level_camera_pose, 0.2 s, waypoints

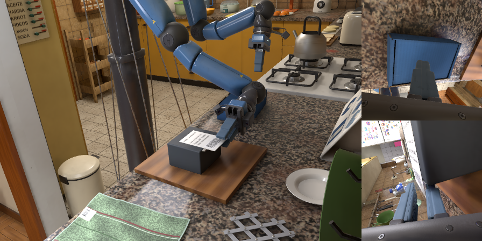R 84 448 800, -54 27 -80, 15 96 23, 19. L 271 386 1224, -17 91 -37, -45 -41 -79, 0. Base. Camera 542, -3 43 90, 100 8 0
R521612450446527420515596523019 L568596556483591463455459421000 B500500500

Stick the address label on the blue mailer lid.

R521612450446527420515596523000
